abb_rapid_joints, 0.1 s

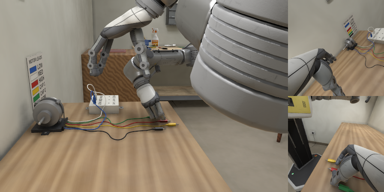R joints 60 47 -58 96 120 -84 -37, 510 -127 821, -49 -11 -87, -22 98 0, 9, tips 17 32 122, 18 69 123, 7 47 80, -11 43 71. L joints 71 63 -48 134 65 -97 79, 583 183 1056, 0 0 -100, -100 0 0, 104, tips 9 10 133, 25 -112 135, 6 -113 135, -11 -113 131. Torso joints 635. Camera 429 696 1157, 18 -94 -29, -98 -20 2
T_ROB_R: MoveAbsJ [60.0,47.1,-57.9,96.1,119.9,-84.4,-37.0], vmax, fine, tool0;
T_ROB_R: g_MoveTo 9.3;
T_ROB_R: Set_thumb [16.7,32.5,122.2];
T_ROB_R: Set_index [18.3,69.2,123.4];
T_ROB_R: Set_middle [7.1,46.7,79.9];
T_ROB_R: Set_ring [-10.7,43.4,70.9];
T_ROB_L: MoveAbsJ [71.3,63.5,-47.6,133.6,64.8,-97.3,79.2], vmax, fine, tool0;
T_ROB_L: g_MoveTo 103.7;
T_ROB_L: Set_thumb [8.8,9.9,133.1];
T_ROB_L: Set_index [24.9,-112.5,134.8];
T_ROB_L: Set_middle [6.5,-112.6,135.3];
T_ROB_L: Set_ring [-11.4,-113.3,131.3];
Set_torso [634.5];

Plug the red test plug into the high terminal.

T_ROB_R: MoveAbsJ [58.8,46.5,-58.4,96.0,118.8,-84.0,-38.0], vmax, fine, tool0;
T_ROB_R: Set_thumb [17.0,32.5,122.2];
T_ROB_R: Set_index [18.3,68.5,123.9];
T_ROB_R: Set_middle [7.1,46.8,80.1];
T_ROB_R: Set_ring [-10.7,43.6,70.7];
T_ROB_L: MoveAbsJ [71.3,63.5,-47.6,133.5,64.7,-97.2,79.1], vmax, fine, tool0;
